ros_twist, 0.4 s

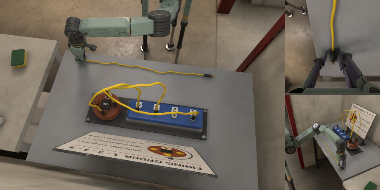R 518 -501 22, -3 -15 -99, 98 -22 0, 33. Base. Camera 1116 -191 922, -38 0 -93, 6 100 -2

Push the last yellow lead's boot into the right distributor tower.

twist: {linear: {x: 0.000, y: 0.000, z: 0.000}, angular: {x: 0.00, y: 0.00, z: 0.00}}
gripper: {position: 0.000}
cmd_vel: {linear: {x: 0.000, y: 0.000}, angular: {z: 0.000}}
